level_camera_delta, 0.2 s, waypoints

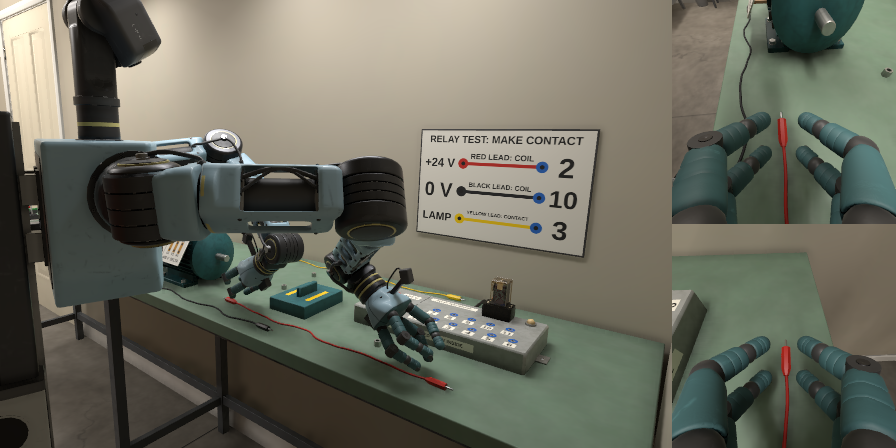R 162 360 715, 62 58 -53, -65 0 -76, 24, tips 19 -20 131, 19 20 131, -19 20 131, -19 -20 131. L -235 360 1052, -57 59 57, 70 0 71, 24, tips 19 20 131, 19 -20 131, -19 -20 131, -19 20 131. Base. Camera 413, 0 19 98, 100 -2 0

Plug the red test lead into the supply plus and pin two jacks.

R512510488489500486501t500500500i500500500m500501500r500500500 L484511514513502512499t500500500i500500500m500500500r500500500 B500500500
